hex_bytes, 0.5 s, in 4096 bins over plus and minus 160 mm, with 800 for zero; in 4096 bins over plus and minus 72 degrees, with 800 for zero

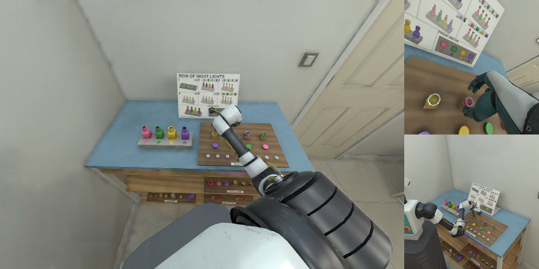R 160 587 557, 0 100 0, 44 0 90, 40, tips 15 20 124, 23 74 126, 6 74 125, -10 40 66, -21 39 59. Base. Head -32 49. Camera 680, 0 76 65, 100 0 0

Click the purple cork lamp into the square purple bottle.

34C9F684380280388B955800800800800800800800800800800800800800800800800800800800800
